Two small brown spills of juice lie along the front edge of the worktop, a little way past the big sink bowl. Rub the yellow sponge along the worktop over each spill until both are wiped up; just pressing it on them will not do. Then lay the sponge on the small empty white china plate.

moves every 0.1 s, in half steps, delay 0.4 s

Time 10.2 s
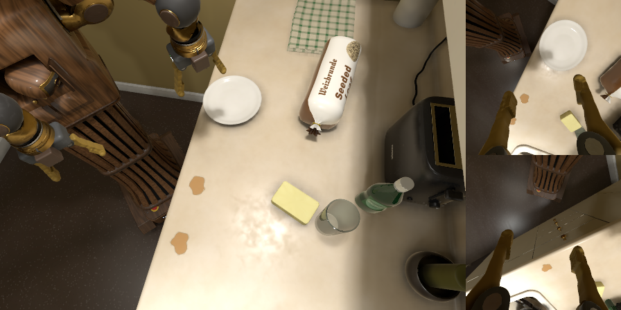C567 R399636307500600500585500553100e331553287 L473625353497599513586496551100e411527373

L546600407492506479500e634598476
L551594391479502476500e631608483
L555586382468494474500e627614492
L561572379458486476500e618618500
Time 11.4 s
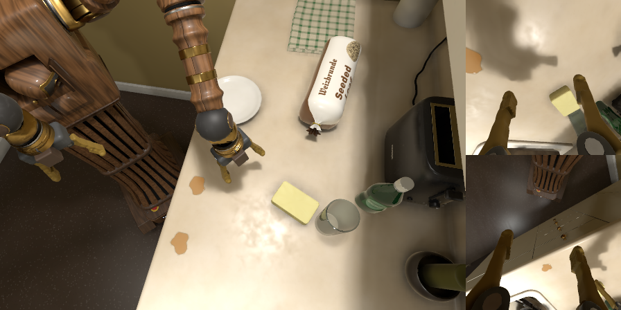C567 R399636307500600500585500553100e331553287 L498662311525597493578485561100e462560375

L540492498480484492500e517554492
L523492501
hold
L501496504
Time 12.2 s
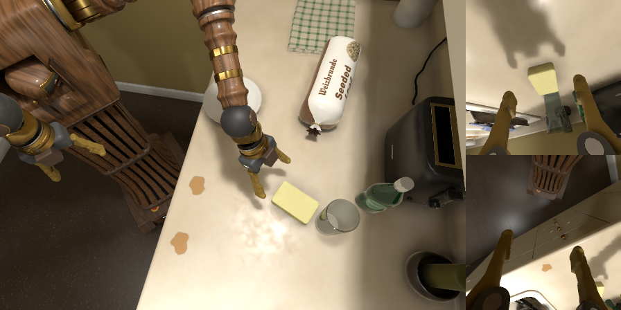C567 R399636307499600500585500553100e331553287 L516662303537589472560500580100e473574385

L495496507
hold
L495496507
L495496507
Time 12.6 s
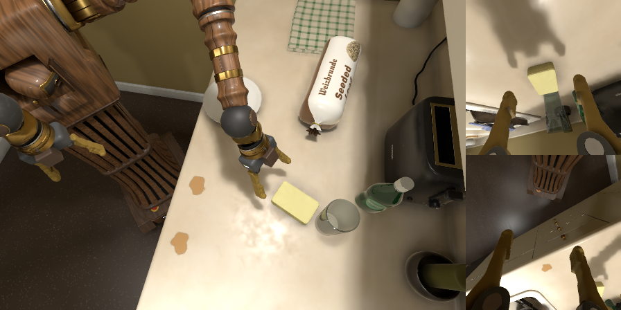C567 R399636307499600500585500553100e331553287 L516662303537588472560500580100e473574385

hold
hold
L509510494
L526526478
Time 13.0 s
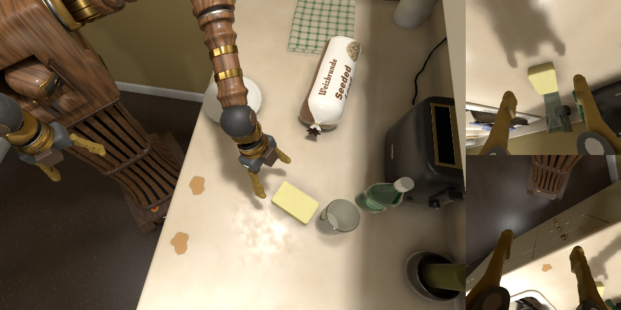C567 R399636307499600500585500553100e331553287 L516662303537588472560500580100e473574385

L547548460
L557564449
L552568457
L540564467
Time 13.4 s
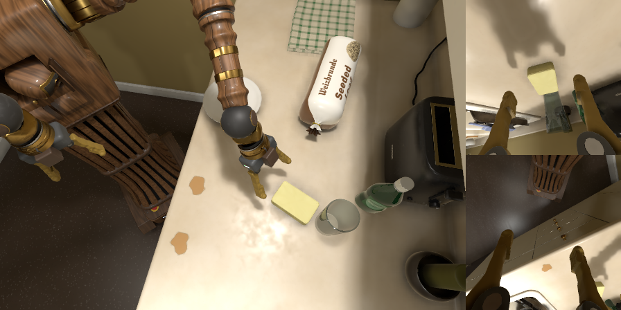C567 R399636307500600500585500553100e331553287 L517662302537589472560500580100e473574385

L525554481
L514544491
L504526499
hold
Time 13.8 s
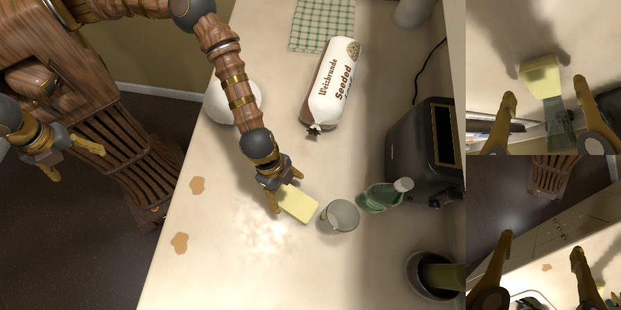C567 R399636307500600500585500553100e331553287 L526672294537589473560499580100e472586374

L493500507
hold
hold
hold
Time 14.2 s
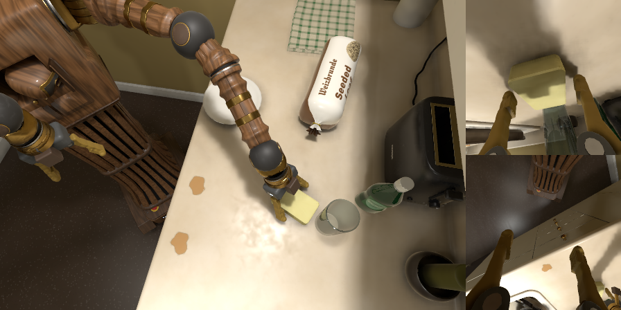C567 R399636307500600500585500553100e331553287 L530680291537589473560500580100e469598368

L489490508500500498460
L490490510500500498460
L490490510500502498460
L490492510500500498460
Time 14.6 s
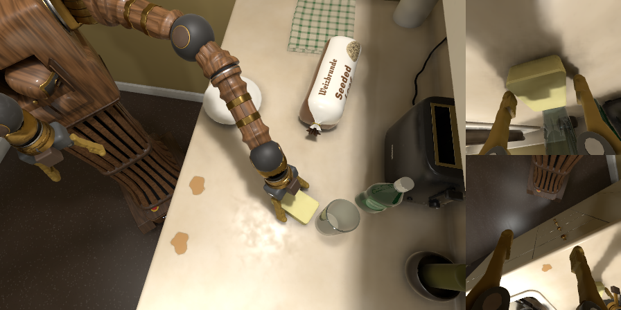C567 R399636307499600500585500553100e331553287 L530681291537589472560500580100e469599367

hold
hold
L489490508
L484470513
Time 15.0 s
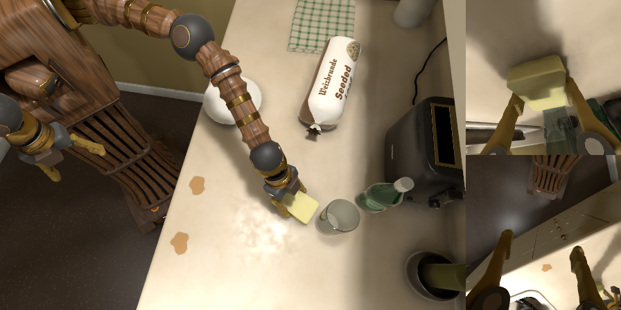C567 R399636307499600500585500553100e331553287 L530681291537589472560500580061e469599368

L477448517500500498496
L458424515
L436414505e494448499
L408430482502498500500e481462475
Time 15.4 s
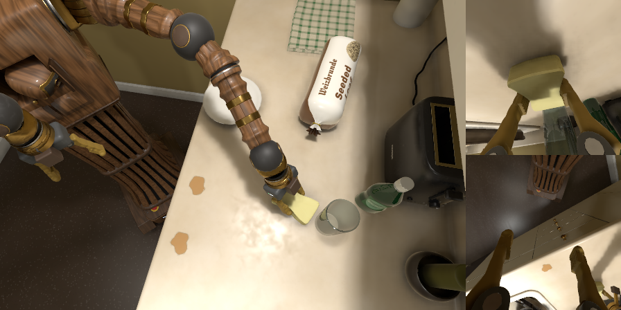C567 R399636307499600500585500553100e331553287 L530680291537589472560500580050e469598368

L390456461502494500500
L376480444502492500500
L370492435500492500500
L367496431500492498500
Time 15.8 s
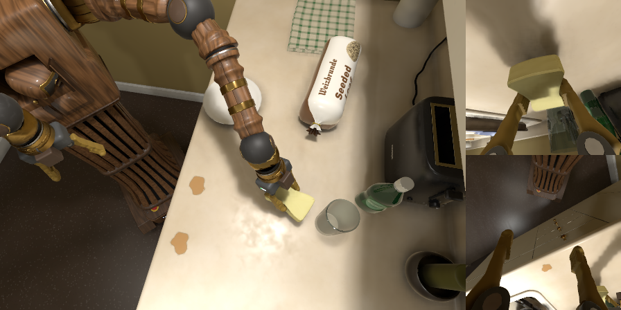C567 R399636307499600500585500553100e331553287 L524670292537588471560500580049e471588372

L368498433e434524407
L367500431500494500500e430534410
L367500431500494500500e428544411
L367500431500492500500
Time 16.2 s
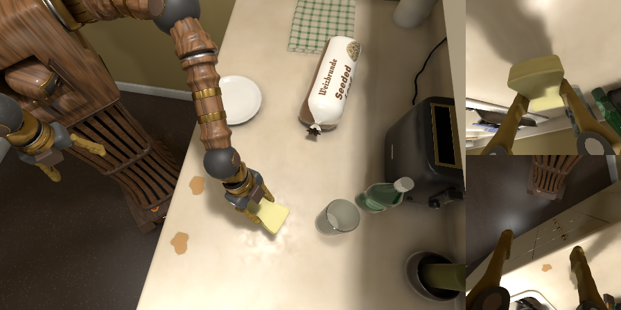C567 R399636307499600500585500553100e331553287 L505667282538589474557500582049e465580366

L367500431500492500500
L367500431498494500500
L367500431498494500500
L368504433498492500500
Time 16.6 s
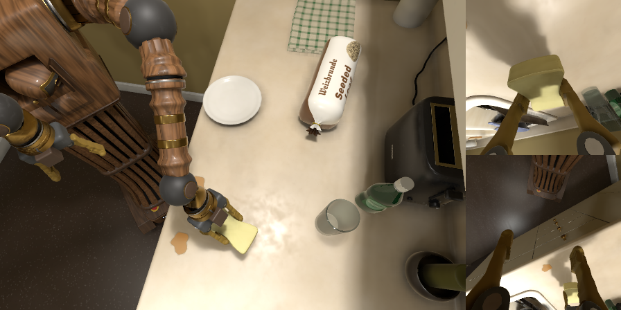C567 R399636307499600500585500553100e331553287 L485667270539589475554500584049e455578354

L373512438500492500500e398600429
L390534451e406616440
Re510520490 L414556469e417628454
L444566487498498498500e438622466
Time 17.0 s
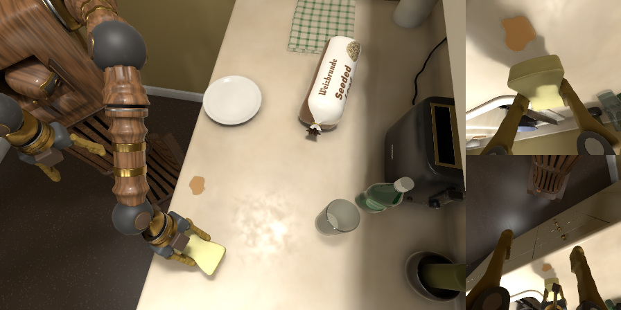C567 R399636307499600500585500553100e331553287 L465668258540589477550500586049e442580343

L469562500498500498500e453606479
L484542510e469584486
L492520512
hold
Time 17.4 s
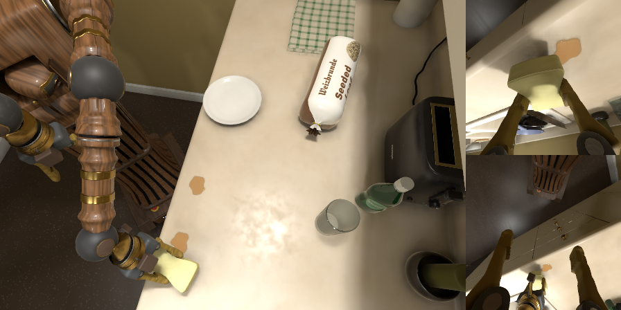C567 R399636307499600500585500553100e331553287 L449674249541589479547499588049e429590334

hold
hold
L500502529
L506502550
